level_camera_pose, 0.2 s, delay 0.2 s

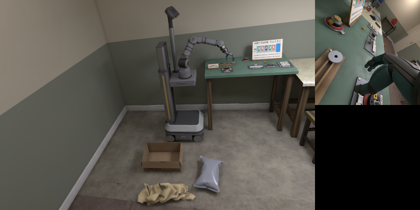R 687 870 2181, -1 100 0, 87 0 -50, 49, tips 13 9 105, 20 71 106, 5 70 105. Base. Camera 948, -8 52 85, 99 16 0
R672717795499600500587500450049t500500500i500500500m500500500 B500500500

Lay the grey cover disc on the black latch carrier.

R679717803499600500599501511051t500499500m500501500
